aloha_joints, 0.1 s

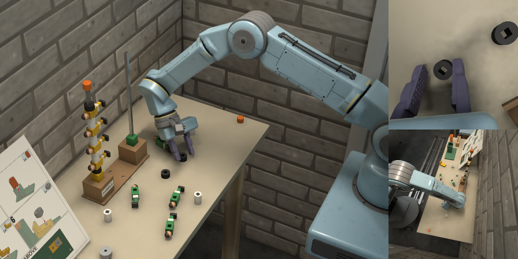R joints 5 67 11 72 -19 84 1, 602 57 20, -47 24 -85, 44 90 1, 35. Torso joints 506. Camera -48 1194 1150, 37 -69 -62, -88 -47 1
[0.082, 1.161, 0.190, 1.252, -0.333, 1.460, 0.015, 0.49, 0.506]

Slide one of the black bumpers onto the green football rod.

[0.084, 1.165, 0.189, 1.252, -0.332, 1.454, 0.014, 0.19, 0.506]
